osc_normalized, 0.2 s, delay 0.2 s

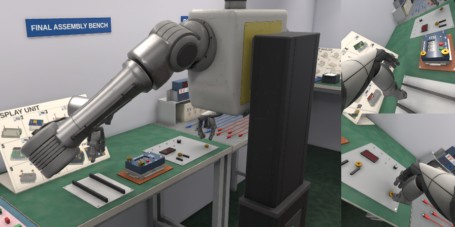R 381 -341 863, 0 0 -100, 100 1 0, 24, tips 15 30 134, 26 71 135, 7 71 136, -11 44 71. L 506 178 909, 0 0 -100, -64 77 0, 84, tips 11 -1 133, 26 -101 135, 7 -101 135, -11 -43 71. Base. Camera -497 898 1418, 64 -72 -28, -75 -66 0

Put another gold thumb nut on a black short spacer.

[0.000, 0.000, 0.000, 0.000, 0.000, 0.000, 0.53, 0.000, 0.000, 0.000, 0.000, 0.000, 0.000, 0.000, 0.000, 0.000, 0.000, 0.000, 0.000, 0.000, 0.000, 0.000, 0.000, 0.000, 0.000, -0.62, 0.000, 0.000, 0.000, 0.000, 0.000, 0.000, 0.000, 0.000, 0.000, 0.000, 0.000, 0.000, 0.000, 0.000, 0.000]
